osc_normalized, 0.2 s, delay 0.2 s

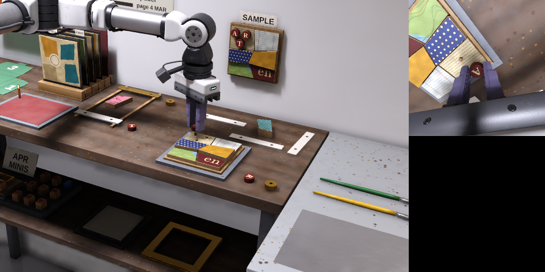R 729 -252 51, 0 -1 -100, 29 96 -1, 21. Camera -239 -882 592, 76 48 -44, 55 -83 5

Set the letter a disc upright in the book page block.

[-0.001, 0.000, -0.026, 0.000, 0.000, 0.000, 1.00]
